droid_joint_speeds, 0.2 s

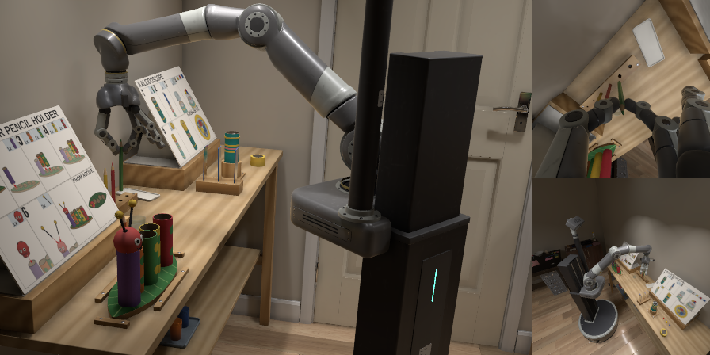R joints -24 43 16 62 -40 92 109, 628 364 192, -1 -3 -100, -12 -99 3, 5, tips 0 -14 176, 30 106 171, 0 13 178, -30 104 172. Torso joints 666. Base. Camera -850 1088 612, 73 -62 -29, -63 -77 4

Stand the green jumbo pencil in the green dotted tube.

[0.02, -0.48, 0.20, 0.46, 0.05, 0.00, -0.55, 1.00, 0.000, 0.000, 0.000, 0.000, 0.012, -0.012, 0.000, 0.000, 0.000, 0.000, -0.021, 0.009, 0.000, 0.000, 0.000, 0.00]
